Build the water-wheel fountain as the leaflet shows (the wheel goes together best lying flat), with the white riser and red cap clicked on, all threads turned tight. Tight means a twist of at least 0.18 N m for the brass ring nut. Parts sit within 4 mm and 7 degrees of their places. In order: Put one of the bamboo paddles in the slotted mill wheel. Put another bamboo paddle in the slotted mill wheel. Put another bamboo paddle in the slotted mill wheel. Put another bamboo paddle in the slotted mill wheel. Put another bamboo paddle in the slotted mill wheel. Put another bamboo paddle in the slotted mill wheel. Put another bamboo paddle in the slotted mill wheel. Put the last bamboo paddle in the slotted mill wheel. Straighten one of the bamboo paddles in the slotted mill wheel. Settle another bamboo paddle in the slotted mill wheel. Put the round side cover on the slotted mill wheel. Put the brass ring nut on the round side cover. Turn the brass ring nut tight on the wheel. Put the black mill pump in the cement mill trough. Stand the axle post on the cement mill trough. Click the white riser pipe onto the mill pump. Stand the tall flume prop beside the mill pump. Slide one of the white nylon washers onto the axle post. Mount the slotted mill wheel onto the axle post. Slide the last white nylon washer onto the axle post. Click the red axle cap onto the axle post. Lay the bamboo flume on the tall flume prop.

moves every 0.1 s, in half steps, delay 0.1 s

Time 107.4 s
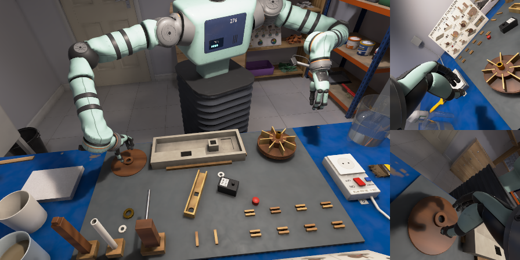C541 R421647389501600501519499598053t512507604i518572605m503572605e402562422 L596612406500600494497506600016t513475605i518446606m503446605e644579488

R500506503
hold
hold
hold
hold
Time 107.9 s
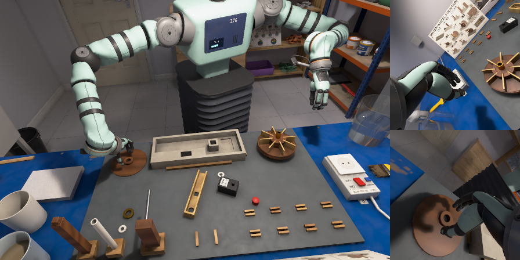C541 R420650389500600500519500598053t512507604i518572605m503572605e403564422 L596612406500600494497506600016t513475605i518446606m503446605e644579488

R502496501
R503496503
R505496504
hold
hold
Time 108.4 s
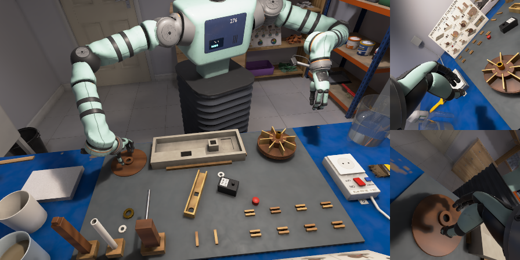C541 R421650389499600500519500598053t512507604i518572605m503572605e403564422 L596612406500600494497505600016t513475605i518446606m503446605e644579488

hold
R501508506
R504520508500500497500
R504526508
R502524504
